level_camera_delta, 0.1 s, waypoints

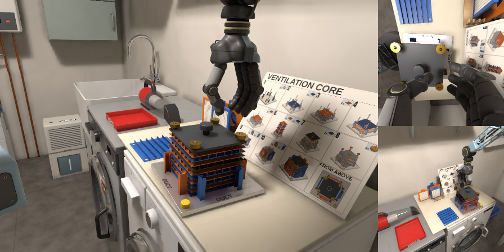R 112 180 625, 0 100 0, 91 0 40, 34, tips 0 -29 176, 30 27 178, 0 28 178, -30 27 178. Base. Camera 402, 1 36 93, 100 -3 0

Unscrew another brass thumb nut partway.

R496500510500562500501t500500500i500500500m500500500r500500500 B500500500
